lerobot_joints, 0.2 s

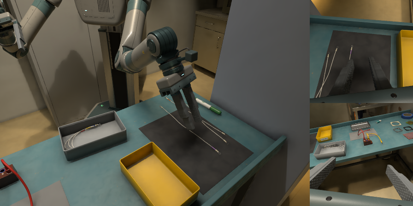R joints 34 27 -17 127 -130 82 21, 645 -125 226, 64 57 -51, 54 -81 -23, 128. L joints 49 1 35 86 140 94 18, 701 582 104, 25 48 -84, 91 -42 3, 38. Torso joints 697. Camera 1178 566 505, -79 -18 -58, -23 97 2
{"right_j1.pos": 33.9, "right_j2.pos": 27.4, "right_j3.pos": -17.0, "right_j4.pos": 126.9, "right_j5.pos": -130.3, "right_j6.pos": 82.2, "right_j7.pos": 21.2, "right_grip.pos": 100, "left_j1.pos": 49.4, "left_j2.pos": 1.2, "left_j3.pos": 35.1, "left_j4.pos": 85.7, "left_j5.pos": 139.6, "left_j6.pos": 93.7, "left_j7.pos": 17.7, "left_grip.pos": 30, "t1.pos": 697.4}

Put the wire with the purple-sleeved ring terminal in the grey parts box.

{"right_j1.pos": 34.0, "right_j2.pos": 27.4, "right_j3.pos": -17.0, "right_j4.pos": 126.9, "right_j5.pos": -130.3, "right_j6.pos": 82.3, "right_j7.pos": 21.3, "right_grip.pos": 100, "left_j1.pos": 50.1, "left_j2.pos": 5.1, "left_j3.pos": 39.8, "left_j4.pos": 84.2, "left_j5.pos": 145.9, "left_j6.pos": 92.0, "left_j7.pos": 3.9, "left_grip.pos": 30, "t1.pos": 696.5}
